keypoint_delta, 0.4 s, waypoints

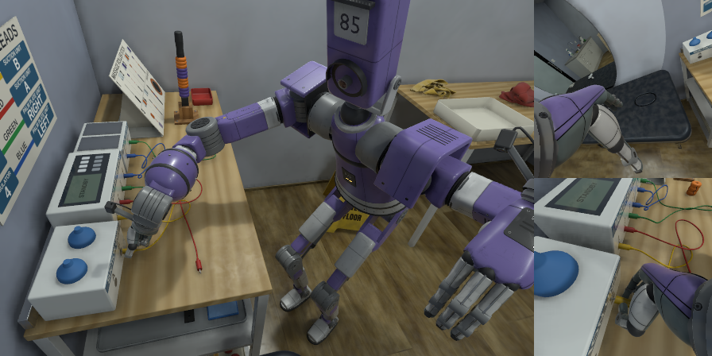R -310 710 497, -33 83 -44, -14 42 90, 1, tips 17 35 105, 18 57 107, 7 45 63, -10 43 55. L 282 352 219, 0 100 0, 78 0 62, 96, tips 15 12 123, 21 -106 124, 4 -106 125, -13 -107 122. Base. Camera 1517, 5 64 76, 100 -8 0

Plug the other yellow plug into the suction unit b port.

R487499498500501504501497496t504519488i504482488m500500500r500499500 L499500500 B500501500
